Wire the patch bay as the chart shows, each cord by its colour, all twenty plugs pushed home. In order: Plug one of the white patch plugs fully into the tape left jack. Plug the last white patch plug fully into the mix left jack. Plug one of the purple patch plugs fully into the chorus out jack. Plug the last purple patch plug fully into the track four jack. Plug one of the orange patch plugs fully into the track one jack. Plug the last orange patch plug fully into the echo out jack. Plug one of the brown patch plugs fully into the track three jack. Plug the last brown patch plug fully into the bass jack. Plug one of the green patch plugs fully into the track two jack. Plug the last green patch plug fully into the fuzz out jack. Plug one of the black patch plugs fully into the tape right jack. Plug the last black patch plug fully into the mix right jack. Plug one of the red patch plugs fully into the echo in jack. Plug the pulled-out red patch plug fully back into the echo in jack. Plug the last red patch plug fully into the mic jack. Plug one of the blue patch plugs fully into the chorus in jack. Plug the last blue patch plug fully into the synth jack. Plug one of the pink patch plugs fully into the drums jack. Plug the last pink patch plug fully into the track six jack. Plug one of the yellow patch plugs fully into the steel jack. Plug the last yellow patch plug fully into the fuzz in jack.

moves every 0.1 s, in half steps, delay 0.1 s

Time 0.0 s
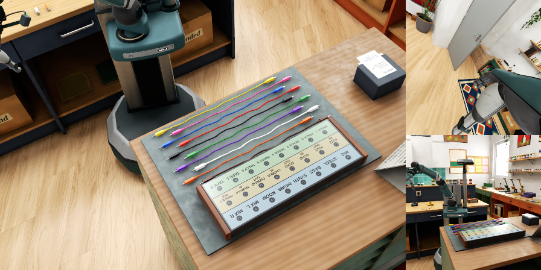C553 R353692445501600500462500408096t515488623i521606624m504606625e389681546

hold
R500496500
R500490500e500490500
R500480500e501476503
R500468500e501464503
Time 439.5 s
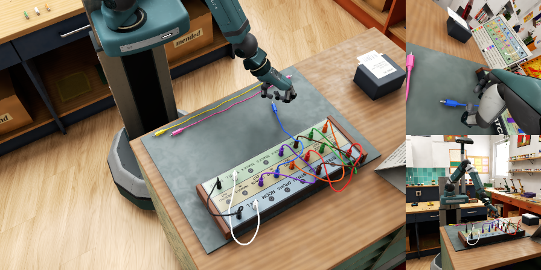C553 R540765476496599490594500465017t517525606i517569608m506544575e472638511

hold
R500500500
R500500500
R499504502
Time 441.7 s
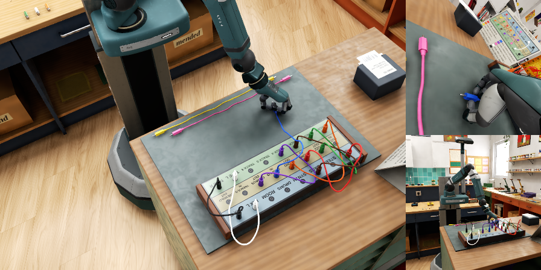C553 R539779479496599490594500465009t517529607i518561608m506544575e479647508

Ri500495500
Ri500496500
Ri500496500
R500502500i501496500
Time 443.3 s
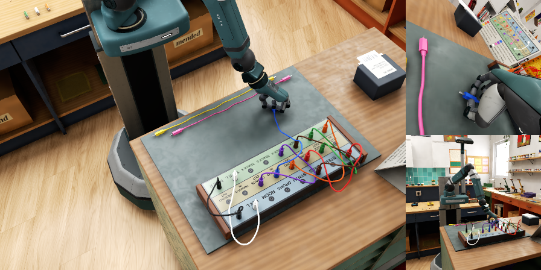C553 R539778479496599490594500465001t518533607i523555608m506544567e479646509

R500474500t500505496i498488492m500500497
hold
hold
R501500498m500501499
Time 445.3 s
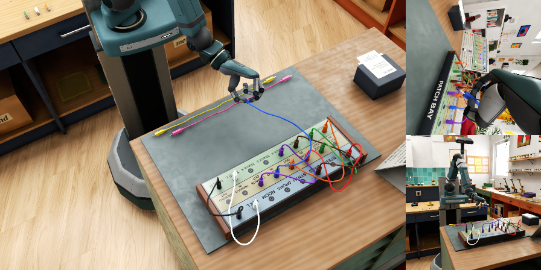C553 R515734445510563423598482499001t519533607i520555609m506545563e453626509

R567520388483500503500
R583520400490500500500
R591520405
R593524407497498500500
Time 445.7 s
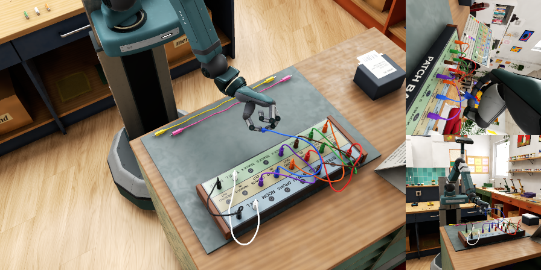C553 R529737422509553416599484501001t519533607i520555609m506545563e462638497

R592534408497500500500
R585544411497500500500
R564556427
R540566447498502499500
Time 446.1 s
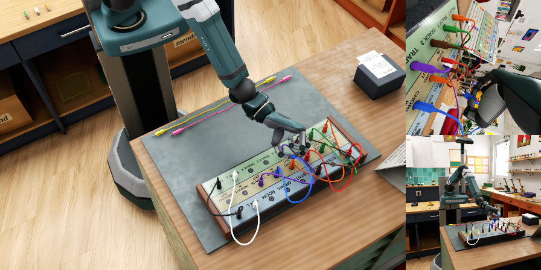C553 R548746401508552415599485501001t519533606i520555609m506545563e471657488

R519562467
R509550480
R504530491
hold
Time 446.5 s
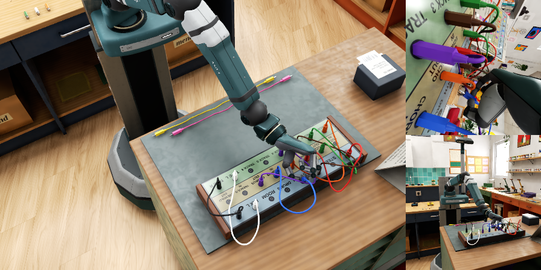C553 R550755396508551414599485500001t519533606i520555609m506545563e474668484

hold
hold
hold
hold
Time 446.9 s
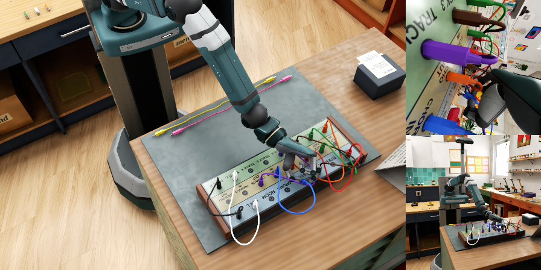C553 R550756396508551414599484500001t519533606i520555609m506545563e474668484

R502500501
hold
hold
hold
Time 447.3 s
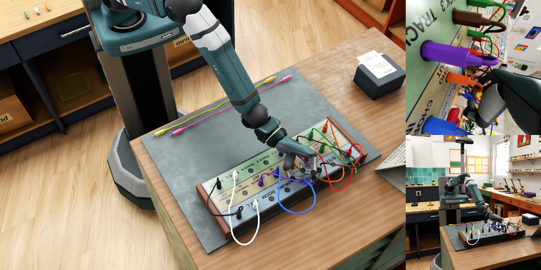C553 R551756396508551414599484500001t519533606i520555609m506545563e474668484

R500508503
R504514505
R504514505
R500510503t500509495i501486492
R499508502
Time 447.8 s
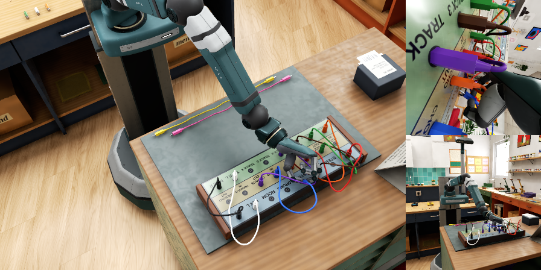C553 R551758397509551415599484500001t519533606i520555609m506545563e475670484

R499508502
hold
Rt501510494i503485490
hold
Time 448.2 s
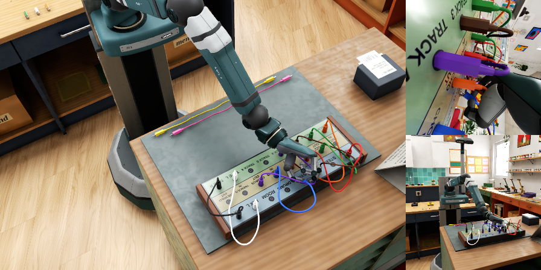C553 R552759397509552415599484501001t518534607i519555610m506545563e475670484

hold
R496502499
R496496499
hold
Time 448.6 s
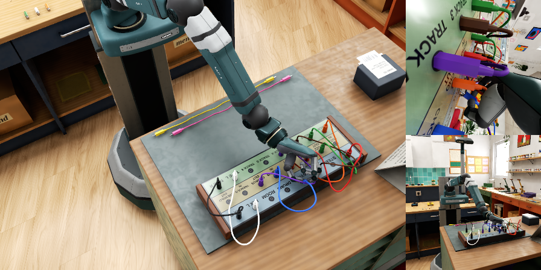C553 R552758397509552415599484501001t518534607i519555610m506545563e475669484

R494500498
R494504498
R494506498
R496506499
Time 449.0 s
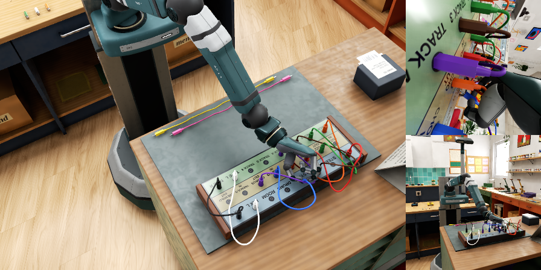C553 R551759398509552415599484501001t518534606i519555610m506545563e475669484

R496506499
R497506498
hold
hold
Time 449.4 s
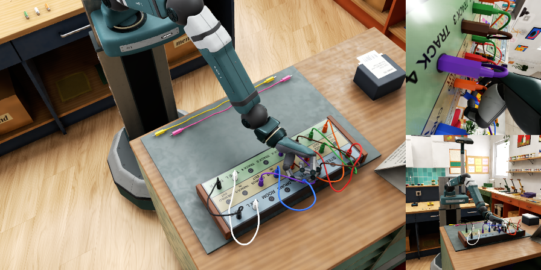C553 R551759398509552415599485501001t518534606i519555610m506545563e475669484

hold
hold
R498502499506502499500
R496504502513504499500
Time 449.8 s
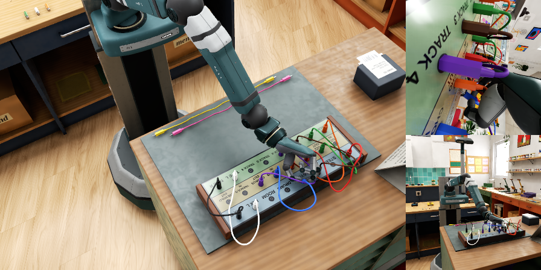C553 R551759398508552415599485500001t518534606i519555610m506545563e475669484

R497504505516504499500
R497504508516504499500
R498504510517506500500
R498506510517506500500
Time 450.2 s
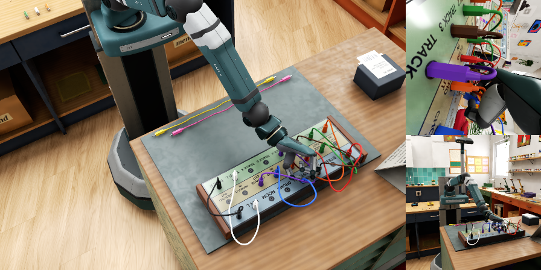C553 R551759399506561421599484496001t517534607i519555610m506545563e474667485

R498508510518506498500
R499510512518506498500
R499510512
R499512509
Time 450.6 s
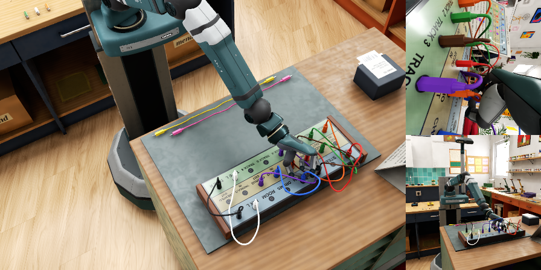C553 R551760401504570429598484490002t516534607i518555610m506545563e474665485

R499512502
R498510496503502500500
R498508496514508498500
R499508494523514495500
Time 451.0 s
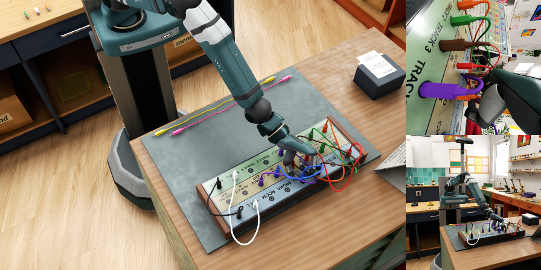C553 R551761402503573432598484487002t516534607i518556610m506545563e474666485

R499508494527516492500
R500508497529518494500
R500506497529518494500
R500506497527520492500
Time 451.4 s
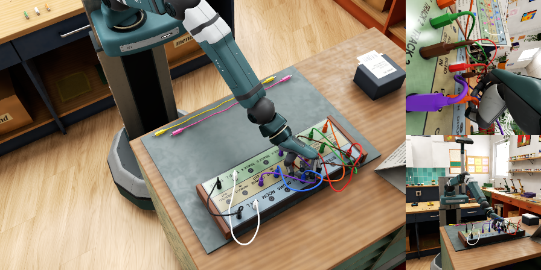C553 R551761402500584445595483474002t516534607i518556610m506545563e474666484

R501506496527520492500
R501508496526520494500
R500508497518514495500
hold
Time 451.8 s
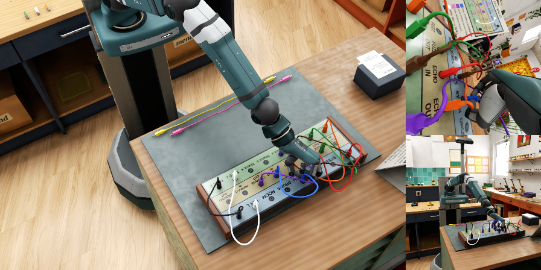C553 R551761401498592461590484459002t516533607i519556610m506545563e473667483

hold
hold
hold
hold
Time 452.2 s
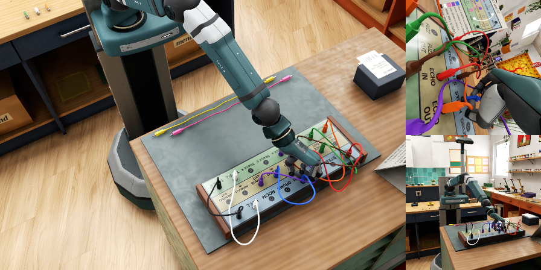C553 R551761401499593462589484458002t516533607i519556610m507545562e473667483

hold
R501504498t503510495
R501500498t502507496i502489492m500500503
R501498498t502502499i501499496m500499506
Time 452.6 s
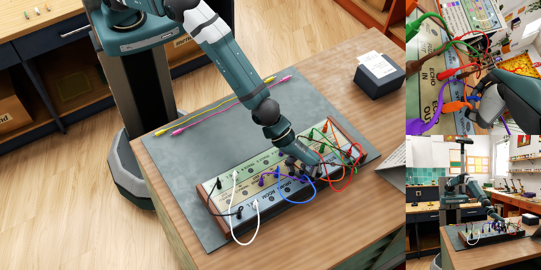C553 R551761401498593463589485458002t516533607i519556610m507545562e473667483

R501494498500498500500t501498500i499506497m500501508
R501492498492492504500t501497501i499507498m500499509
R502492501486484510500t500497500i499506499m500500507
R503492500482480512500t500499499i499504499m499499507
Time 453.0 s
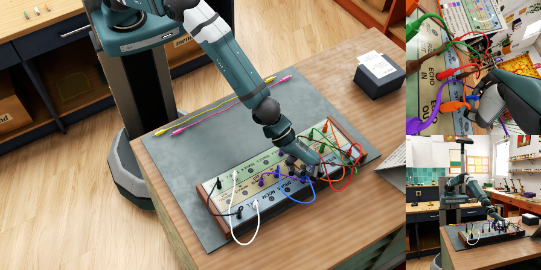C553 R550760401498591459591485462007t518531607i518562608m507543571e473666484

R503494500481480513500t500500499i500501500m499501505
R503492500479480512500i500499500m499501505
R503492500479480512500
R503494500480480515500m500501502
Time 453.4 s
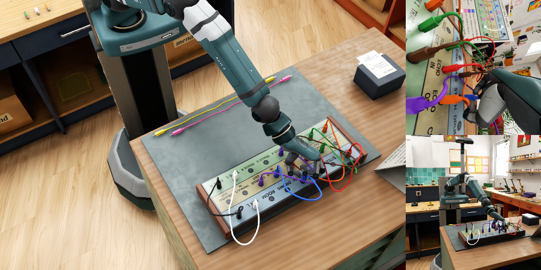C553 R551759401496583444597490479008t518531606i518564608m506543577e473665485

R501494498480480515500i500499500
R501494498480482515500
R500494500481482513500
R500494500m500501500
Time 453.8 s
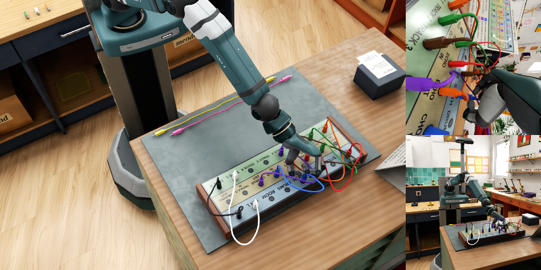C553 R551757400496575434600498492008t518531606i518563608m506543577e474664485

R503492500496496502500m500500499
R503492500
Rm500500498
hold
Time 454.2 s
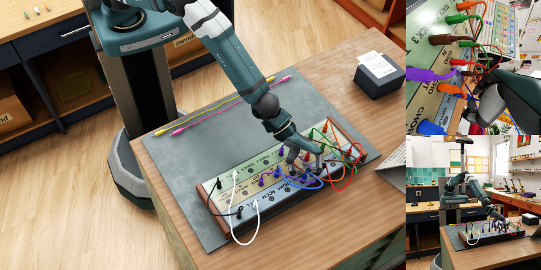C553 R551756400497572431600500496007t518531606i518563608m506544576e474663486

hold
hold
hold
Rt500505500i500495500
hold
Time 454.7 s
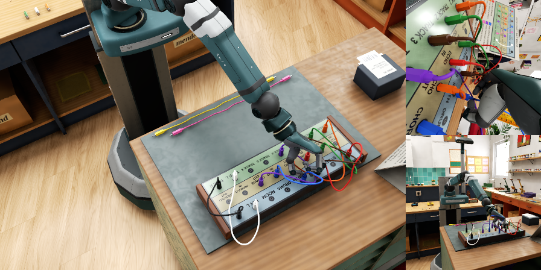C553 R551756400497572431600500496007t518531606i518563608m506544575e474663486

R499502502i501495500
Ri501495500
R500504500t500501500i501495500
R498504499t500501500i500495500
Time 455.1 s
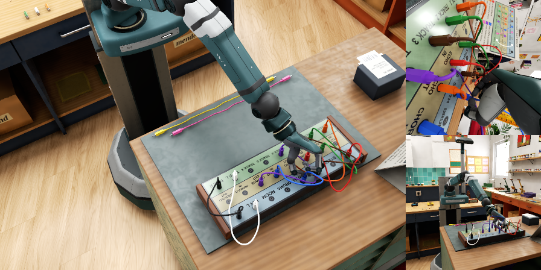C553 R551756401497572431600500496000t518536606i519555608m506544574e474664486

R498504499t500497500i500495500
R498506499t500502498i500496498
Rt502513493i503489493m500500497
Rt503522487i504483487
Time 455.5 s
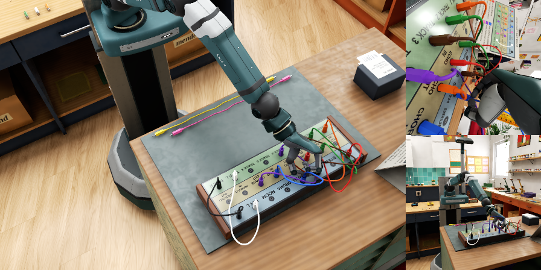C553 R551756400497572431600500495000t517535606i519553607m506544574e474664486

Rt504523485i505480485m500500497
Rt504523484i505480484m500500497
Rt504524484i505479483m500500497
R497506500m500500497
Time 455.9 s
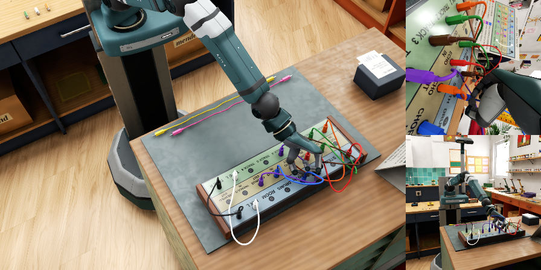C553 R552756401497572431600500495000t517536606i519553608m506544570e474664486

R498506503m500500497
R498506506
R498508506t504524483i506478482m500500497
R498512503
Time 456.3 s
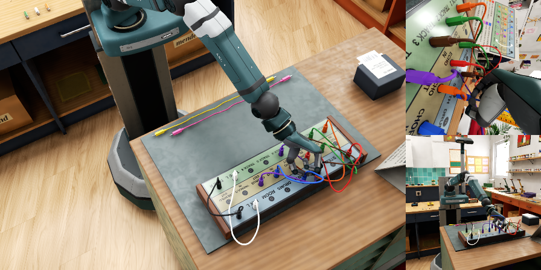C553 R551756401497572431600499496000t517537607i519553609m506544567e474663486

R497516500m500500497
R497518498
R496522499
R496524499m500501499
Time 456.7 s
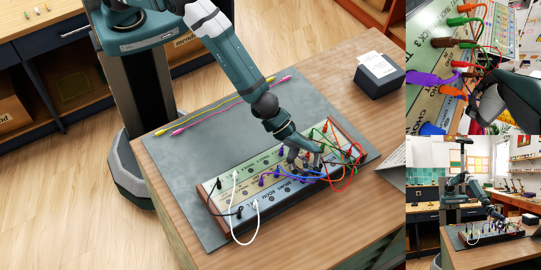C553 R552757401498572430600499496000t517537607i519554609m506544564e474664486

R496526499
R497524498
R496520499
hold
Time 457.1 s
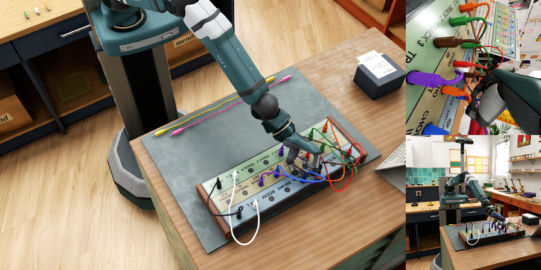C553 R551758401498572430600499496000t517537607i519554609m506545563e474665486

R497510500
R499500502
R499498502
hold
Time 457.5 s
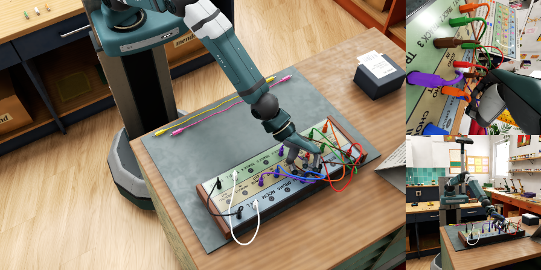C553 R551758401497572431600500496000t517537607i519553609m506545563e474664486

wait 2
Rt503522485i505480483m500500501
Rt502510493i502492492m500498503
Rt501497499i500507498m500497507
Rt500490500i499512499m500499510
R500496500t499488500i498513500
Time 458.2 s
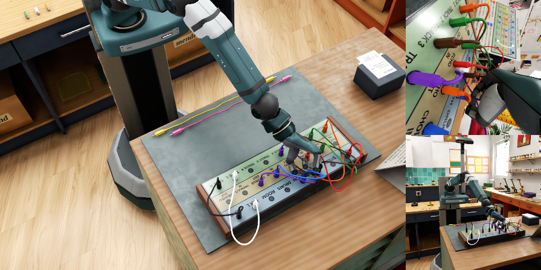C553 R551758401497572431600500496001t518535606i519559607m506542570e474664486

Rt499492501i498511501
Ri499507500
Rt500501500i499505500
Rt500501500
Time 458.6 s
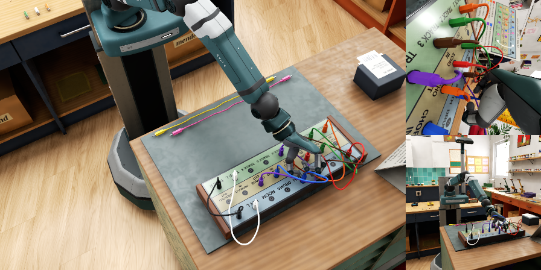C553 R551757401497572431600500496014t517527607i517569608m506543574e474664486

Ri500501500
R499498502i500499500
R500496503i500498500
R500486510500498500500i500498500
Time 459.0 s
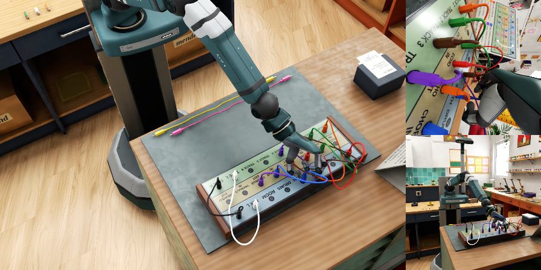C553 R551757402497572431600500496014t517528607i517570607m506543574e474663486

R502474518i500498500
R500456524500496500500i500498500
R500438527
R487440535500496500500
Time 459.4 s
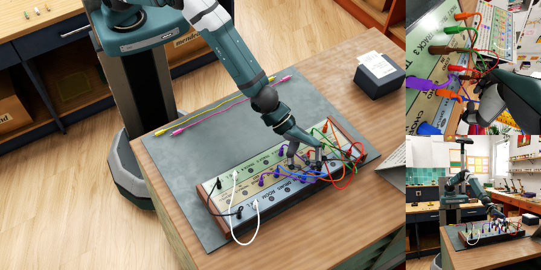C553 R552748406499572431600500498012t517528607i517567607m506543574e472655490

R465460546500498503500
R443476560501498506500
R424478573501498506500
R409476587501496506500
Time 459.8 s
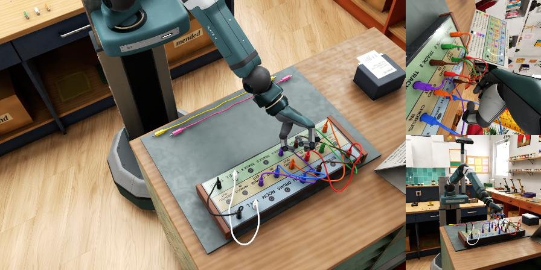C553 R543742417499572431600502500012t517528607i517567607m506543574e465641497

R399472598500496507500
R396474598501494513500
R393476596502490521500
R394482587505482535500
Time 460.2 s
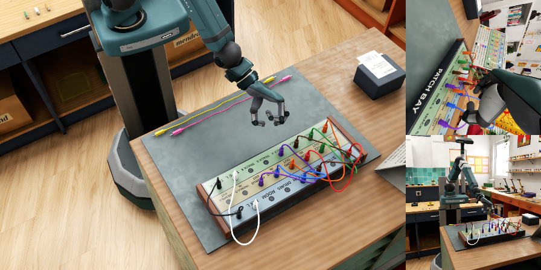C553 R523736437497571430600508504012t517528607i517567608m506543574e452625510

R398488572506470553500
R405496555508460565500
R416500539512454567500
R424504527518450564500
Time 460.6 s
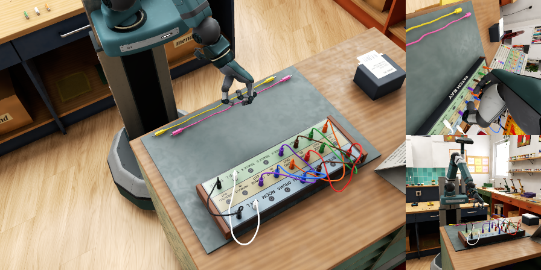C553 R502734452487571430586543527012t517528607i517567607m506543574e442617519

R429504521523448561500
R431504518528446557500
R432506513533444550500
R433508511538444547500
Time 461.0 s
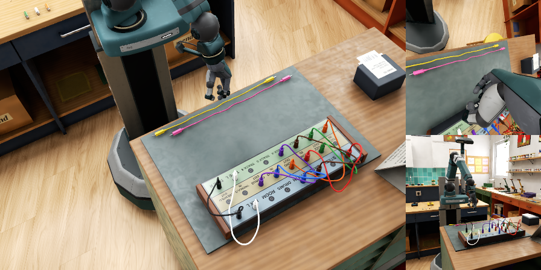C553 R488735457482575436545564563012t517528607i517567607m506543574e441618517

R433510511544444541500
R433516511551446536500
R435524513556448528500
R438540512561452521500
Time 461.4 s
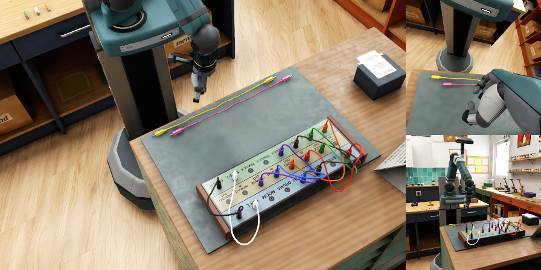C553 R473738460483588456498545590012t517528607i517567607m506543574e445623508

R443564511564456513500
R457588509554466506500
R479600505534480504500
R496590502516490502500
